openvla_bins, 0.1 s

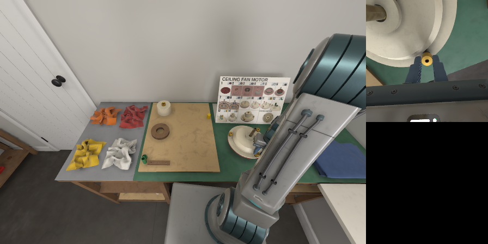R 385 157 685, 0 64 77, 93 29 -24, 20. Base. Camera 716, 0 -64 -77

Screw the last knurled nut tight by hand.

128 128 128 128 128 128 82 128 128 128
